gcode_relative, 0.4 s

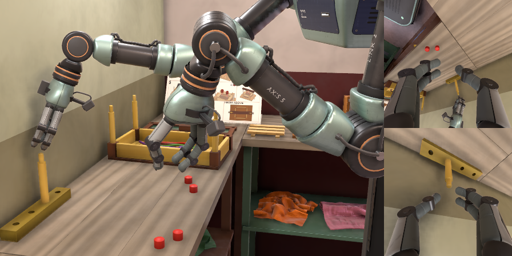R 721 -117 981, 41 9 -90, -23 97 0, 28, tips 0 -23 145, 12 22 146, -12 22 146. L 425 164 1017, 30 -26 -92, 84 53 12, 28, tips 0 23 145, 12 -22 147, -12 -22 146. Base. Camera 436 926 1278, -6 -96 -26, -100 7 0

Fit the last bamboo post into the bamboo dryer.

T1 G91 G1 X-0.1 Y-1.0 Z-3.0 A0.0 B0.0 C0.0 S28.5
T2 G91 G1 X0.0 Y0.0 Z0.0 A0.0 B0.0 C0.0 S28.0
